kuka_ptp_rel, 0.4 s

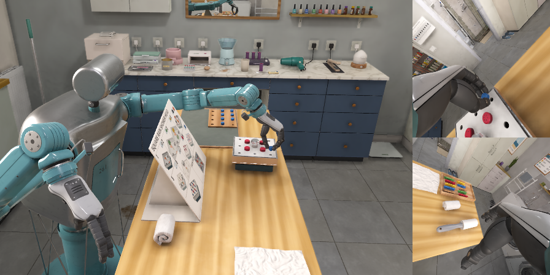R joints 145 84 -82 95 -106 105 -148, 465 -552 1073, 0 0 -100, 87 -50 0, 96, tips 15 -12 123, 21 106 124, 4 106 125. L joints 111 24 -71 55 60 -78 35, 762 222 942, 0 0 -100, -100 -10 0, 10, tips 15 -33 124, 24 -58 125, 6 -59 125. Torso joints 136. Base. Camera 836 -1047 1588, -23 87 -44, 97 26 1

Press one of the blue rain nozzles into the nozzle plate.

R: PTP_REL {A1 0.01, A2 -0.05, A3 0.00, A4 0.05, A5 0.00, A6 0.04, A7 0.07}
L: PTP_REL {A1 -0.39, A2 0.15, A3 -0.03, A4 0.31, A5 -0.16, A6 0.25, A7 0.22}
L: GRIP(0.0)
